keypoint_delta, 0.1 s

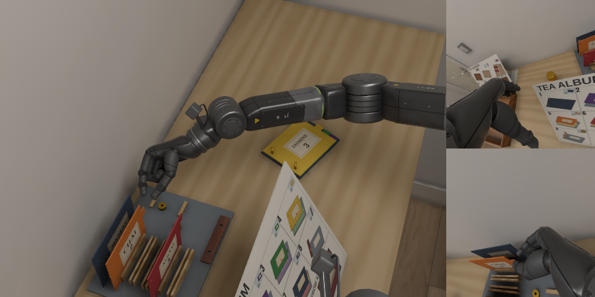R -175 1000 701, -34 46 -82, -86 19 47, 3, tips 15 34 124, 16 60 126, 7 43 74, -10 40 66, -21 39 60. L 31 798 240, 0 100 0, 99 0 13, 96, tips 15 12 123, 21 -106 124, 4 -106 125, -13 -107 122, -28 -104 102. Base. Camera 1116, -2 78 63, 100 2 0

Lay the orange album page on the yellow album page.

R493503492494501502502498498t500500500i500500500m500500500r500500499l500500500 L500500500 B500500500
